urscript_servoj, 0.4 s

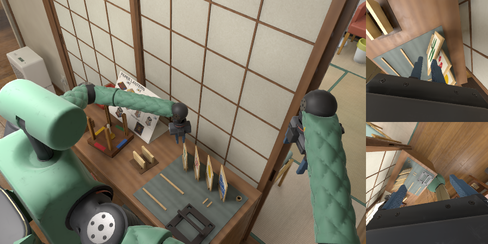R joints 112 74 -84 112 -74 113 -97, 619 -482 680, 0 0 -100, -67 -75 0, 110. L joints 60 38 -75 107 68 -89 119, 714 83 206, 0 -8 -100, 80 -60 5, 22. Torso joints 849. Camera -52 -600 1392, 53 46 -71, 69 -73 4
servoj([1.9513, 1.2940, -1.4591, 1.9488, -1.2834, 1.9644, -1.6944]) # right
rq_move(0) # right
servoj([1.0539, 0.6549, -1.3018, 1.8705, 1.1899, -1.5547, 2.0728]) # left
rq_move(204) # left
set_torso([0.849])

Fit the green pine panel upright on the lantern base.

servoj([1.9529, 1.2924, -1.4582, 1.9516, -1.2814, 1.9653, -1.6900]) # right
servoj([1.0824, 0.5884, -1.3407, 1.8125, 1.1522, -1.5856, 2.0428]) # left
